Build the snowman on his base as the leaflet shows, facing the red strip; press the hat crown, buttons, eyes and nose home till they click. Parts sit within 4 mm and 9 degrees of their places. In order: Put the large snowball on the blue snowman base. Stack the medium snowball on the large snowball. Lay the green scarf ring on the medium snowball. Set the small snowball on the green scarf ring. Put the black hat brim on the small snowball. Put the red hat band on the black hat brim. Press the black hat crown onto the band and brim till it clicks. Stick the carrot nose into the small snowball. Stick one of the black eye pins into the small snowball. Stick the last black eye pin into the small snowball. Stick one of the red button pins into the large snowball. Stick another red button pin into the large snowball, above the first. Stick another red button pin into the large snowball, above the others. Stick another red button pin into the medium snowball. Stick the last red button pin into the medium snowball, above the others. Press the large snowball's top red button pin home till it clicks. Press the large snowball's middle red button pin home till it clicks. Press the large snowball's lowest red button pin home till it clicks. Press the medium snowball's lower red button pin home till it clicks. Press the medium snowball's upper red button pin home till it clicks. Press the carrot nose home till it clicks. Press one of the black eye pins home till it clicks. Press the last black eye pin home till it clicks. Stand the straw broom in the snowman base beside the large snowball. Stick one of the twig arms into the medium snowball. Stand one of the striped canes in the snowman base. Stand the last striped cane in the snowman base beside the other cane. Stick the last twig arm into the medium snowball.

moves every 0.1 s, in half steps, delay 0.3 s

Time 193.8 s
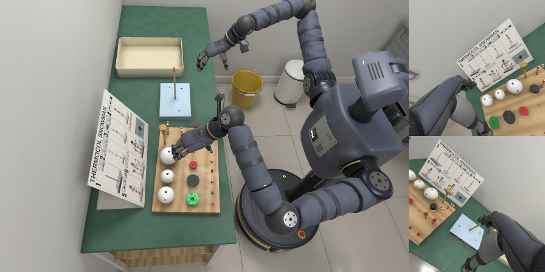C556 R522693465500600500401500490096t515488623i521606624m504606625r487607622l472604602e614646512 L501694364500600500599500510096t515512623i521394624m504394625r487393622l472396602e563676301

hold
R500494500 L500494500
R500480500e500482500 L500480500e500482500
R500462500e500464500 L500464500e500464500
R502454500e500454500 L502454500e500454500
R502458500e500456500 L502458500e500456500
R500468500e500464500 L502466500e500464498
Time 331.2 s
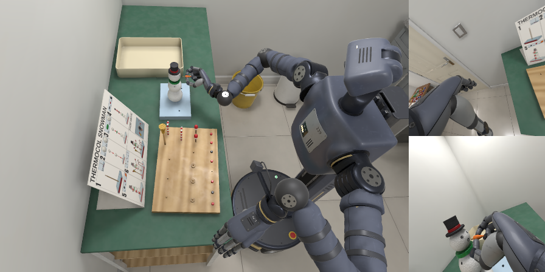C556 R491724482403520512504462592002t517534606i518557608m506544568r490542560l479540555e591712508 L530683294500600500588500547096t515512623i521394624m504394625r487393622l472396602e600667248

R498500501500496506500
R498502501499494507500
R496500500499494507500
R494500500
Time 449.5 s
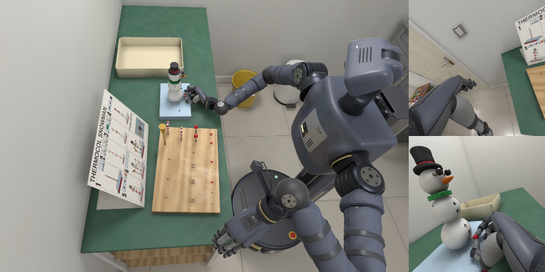C556 R490761483411544506491470595001t517534606i518556609m507544567r490542560l479540554e600730497 L530683294500600500588500547096t515512623i521394624m504394625r487393622l472396602e599668248

Rt500502499m500500499
Rr500500499l500501499
Ri501495497m500500498
Rr500501498l500501499
hold
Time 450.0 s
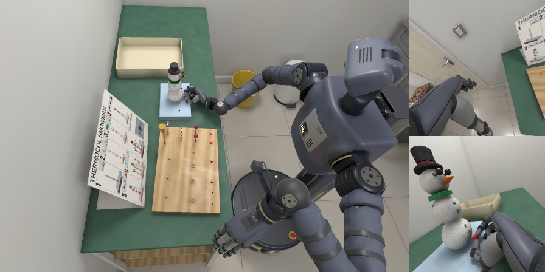C556 R490761483411544506491470595001t517534606i519556608m507544567r490542560l479540554e600730497 L530683294500600500588500547096t515512623i521394624m504394625r487393622l472396602e599668248

R497502499m500500499l501500499
hold
hold
R497500499
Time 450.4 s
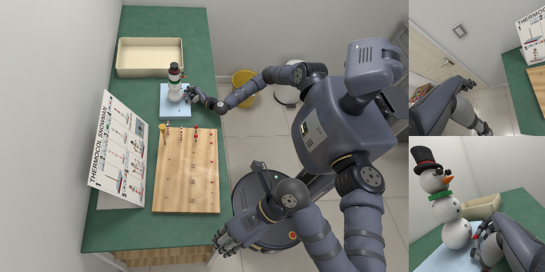C556 R490761483411544506491471595001t517534606i519556608m507544565r490542558l478541553e600730497 L530683294500600500588500547096t515512623i521394624m504394625r487393622l472396602e599667248

hold
R496498501
hold
R497500503
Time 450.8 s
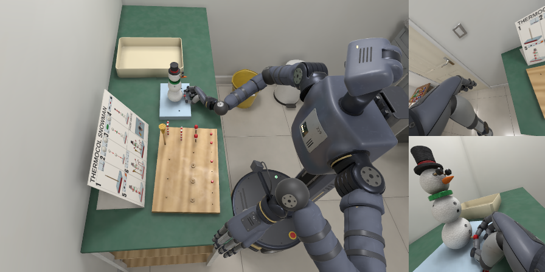C556 R490761483411544506491471595001t517534606i519556608m507544565r490542558l479541552e600730497 L530683294500600500588500547096t515512623i521394624m504394625r487393622l472396602e599667248

R498504501t500501499i501496498
Rm500500501r500500501l500500501
R499504498m500500502r500499502l500499502
hold
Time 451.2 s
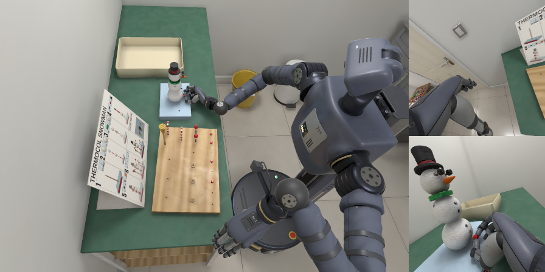C556 R489761483411544506491470595001t517534606i519556608m507544565r490542558l479541552e600730497 L530683294500600500588500547096t515512623i521394624m504394625r487393622l472396602e599668248

hold
R499502496
R499500496t500502499i501495497
Ri501494497m500500499r500501499l500501499
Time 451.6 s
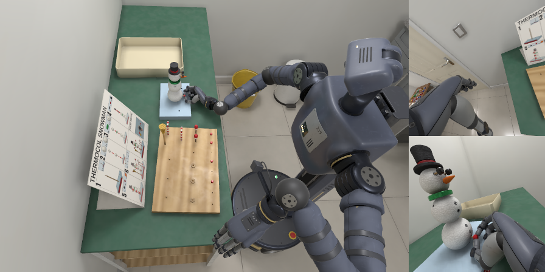C556 R489761483411544506491470595001t517534606i519556608m507544566r490541559l478540554e600730497 L530683294500600500588500547096t515512623i521394624m504394625r487393622l472396602e599667248

R498498501r500501498
Ri501495498
R497500503t500501499
Ri500496499r500500501l501500500
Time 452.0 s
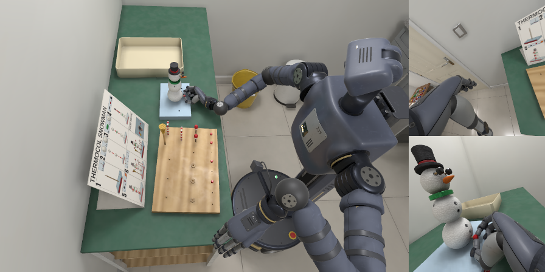C556 R489761483411544506491471595001t517534606i519556608m507544566r490542559l478540554e600730496 L530683294500600500588500547096t515512623i521394624m504394625r487393622l472396602e599668248

R498502501i500496498m500500501l501499501
Rt500501500
R497504499i501495497
Rt500502499
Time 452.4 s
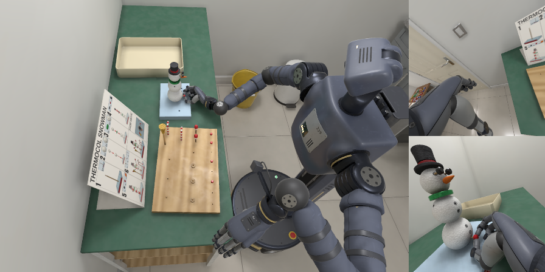C556 R489761483411544506491470595001t517534606i519556608m507544566r490542558l478541553e600730497 L530683294500600500588500547096t515512623i521394624m504394625r487393622l472396602e599667248

R497502499i501494497m500500499r500500499l500501499
hold
Rm500500498
Rr500500499l500500499
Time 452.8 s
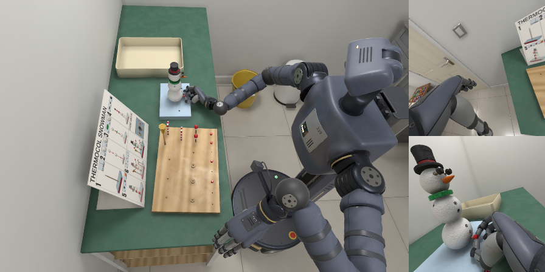C556 R489761483411544506491471595001t517534606i519556608m507544567r490542559l479540554e600730496 L531683294500600500588500547096t515512623i521394624m504394625r487393622l472396602e599667248

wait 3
R497502499
R497500497
hold
R496500500
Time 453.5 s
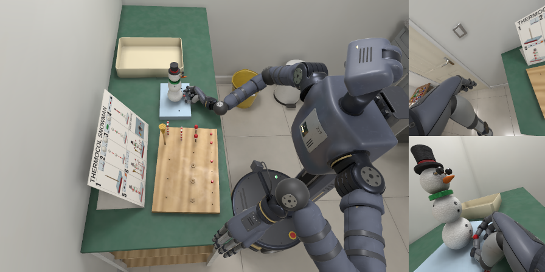C556 R489761483411544506491471595001t517534606i519556608m507544565r490542558l478541552e600730496 L530683294500600500588500547096t515512623i521394624m504394625r487393622l472396602e599667248

hold
R496500501
hold
R494502502
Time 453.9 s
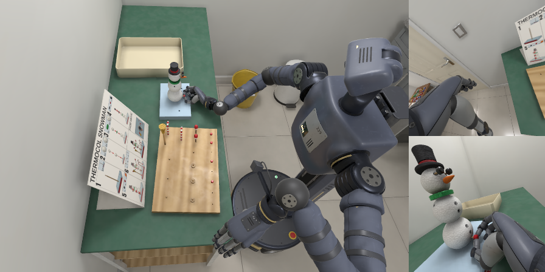C556 R489761483411544506491471595000t517534606i519556608m507544565r490542558l478541552e600730496 L530683294500600500588500547096t515512623i521394624m504394625r487393622l472396602e599668248

hold
R496504501
R496504500
R496502500
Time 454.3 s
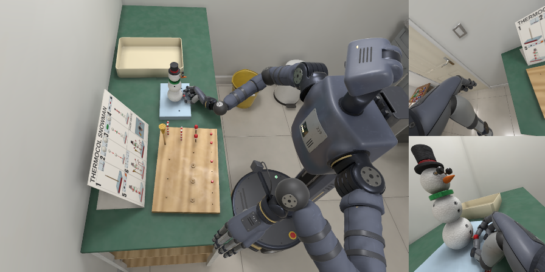C556 R489761483411544506491471595000t517534606i519556608m507544565r490542558l478541552e600730496 L531683294500600500588500547096t515512623i521394624m504394625r487393622l472396602e599667248

hold
R496500500
hold
hold
Rt500501500i501497499
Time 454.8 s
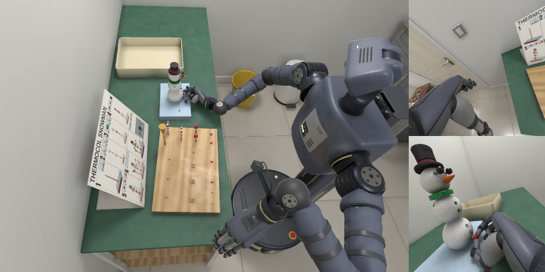C556 R489761483411544506491471595000t517535606i519556608m507544565r490542558l478541552e600730496 L531683294500600500588500547096t515512623i521394624m504394625r487393622l472396602e599667248

Rt501500500i500499500
Rt500498500i500501500
Rt500497500i499503500
Rt500495500i500504499
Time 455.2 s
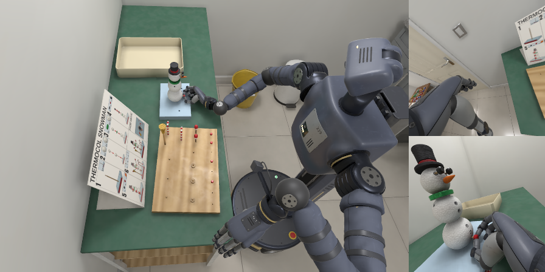C556 R489761483411544506491471595001t517534606i519556608m507544565r490542558l478541552e600730496 L530683294500600500588500547096t515512623i521394624m504394625r487393622l472396602e599668248

R497502499t500492501i499510499m500500502r500500502l500500502
Rt500489500i499510499m500499506r500499504l500500503
Rt499487502i499507500m499500506l500499503
Rt498489501m499500506r500500504l500500503
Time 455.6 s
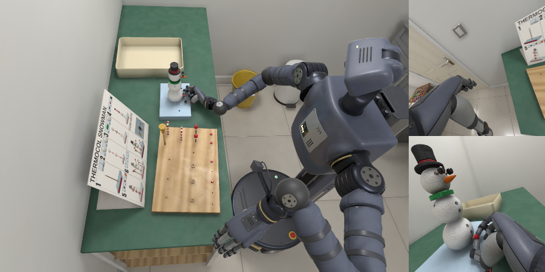C556 R488761483411544506491471595004t517532605i518559608m507544565r490542558l478541552e599730496 L530683294500600500588500547096t515512623i521394624m504394625r487393622l472396602e599667248

Rt498491501m500500504
Rt497494501m500500503r500500502l501500502
Rt498495500r500500502
Rt498497500
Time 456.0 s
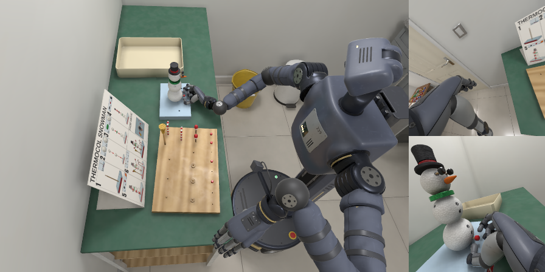C556 R488760483410544506491471595019t519522606i517569608m506544571r490541562l478540556e599730496 L530683294500600500588500547096t515512623i521394624m504394625r487393622l472396602e599667248

Rr500499501l500499501
Rt497498500r500499501
Rt497498500
Rt497499500l500500501
hold
Rt497499500
hold
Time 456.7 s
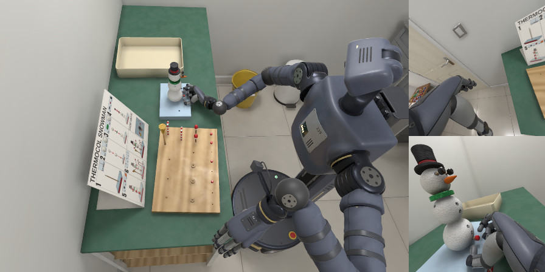C556 R488760483410544506491471595021t518521606i517569608m506543574r490540565l478539559e599730496 L530683294500600500588500547096t515512623i521394624m504394625r487393622l472396602e599668248

R509506501t496499500l501500500
R529506502t496500500
R549504500e541498512
R567500490502498499500t495500500e554498511
R568492471507494497500t495499500
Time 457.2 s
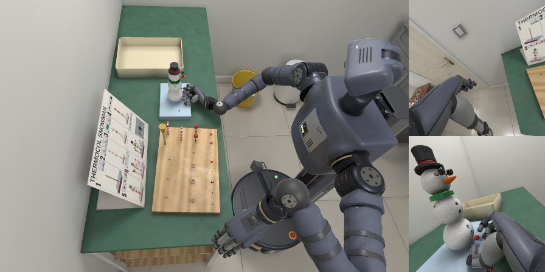C556 R489760483410544505491471595020t518521606i517569608m506543574r490540566l479539559e600730496 L530684294500600500588500547096t515512623i521394624m504394625r487393622l472396602e600667248

R556480441517486493500t499501500
R540476422523480489500t502503500
R526476419527478487500t503503500e495496504
R519476424527476487500
